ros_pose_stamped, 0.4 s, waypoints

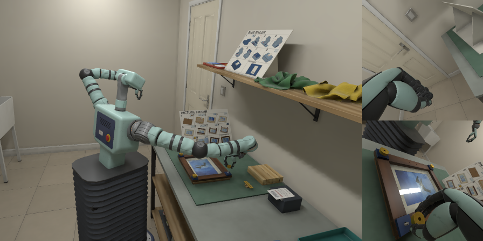R 467 -530 930, 0 0 -100, -7 100 0, 19, tips 13 23 104, 20 54 106, 6 55 105. L 411 361 1156, 1 0 -100, -100 3 -1, 0, tips 12 -36 104, 20 -41 105, 6 -43 105. Base. Camera -618 -1248 1635, 65 69 -33, 74 -67 5
right_pose: {position: {x: 0.4669, y: -0.5304, z: 0.9296}, orientation: {x: 0.036, y: -0.999, z: -0.002, w: 0.000}}
right_gripper: {position: 0.0188}
right_thumb: {thumb_x: 0.0129, thumb_y: 0.0233, thumb_z: 0.1041}
right_index: {index_x: 0.0203, index_y: 0.0542, index_z: 0.1057}
right_middle: {middle_x: 0.0056, middle_y: 0.0554, middle_z: 0.1047}
left_pose: {position: {x: 0.4107, y: 0.3614, z: 1.1555}, orientation: {x: -0.696, y: 0.718, z: -0.003, w: 0.002}}
left_gripper: {position: 0.0000}
left_thumb: {thumb_x: 0.0117, thumb_y: -0.0359, thumb_z: 0.1039}
left_index: {index_x: 0.0199, index_y: -0.0415, index_z: 0.1054}
left_middle: {middle_x: 0.0055, middle_y: -0.0434, middle_z: 0.1048}
base: {forward: 0.0000, left: 0.0000, turn_left: 0.000}

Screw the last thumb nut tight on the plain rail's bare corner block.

right_pose: {position: {x: 0.4668, y: -0.5288, z: 0.9181}, orientation: {x: 0.037, y: -0.999, z: -0.002, w: -0.002}}
right_gripper: {position: 0.0043}
right_thumb: {thumb_x: 0.0138, thumb_y: 0.0330, thumb_z: 0.1014}
right_index: {index_x: 0.0191, index_y: 0.0481, index_z: 0.1040}
right_middle: {middle_x: 0.0055, middle_y: 0.0521, middle_z: 0.1037}
left_pose: {position: {x: 0.4106, y: 0.3612, z: 1.1555}, orientation: {x: -0.696, y: 0.718, z: -0.003, w: 0.002}}
left_thumb: {thumb_x: 0.0121, thumb_y: -0.0386, thumb_z: 0.1029}
left_index: {index_x: 0.0194, index_y: -0.0398, index_z: 0.1051}
left_middle: {middle_x: 0.0056, middle_y: -0.0414, middle_z: 0.1042}
base: {forward: 0.0000, left: -0.0001, turn_left: 0.000}
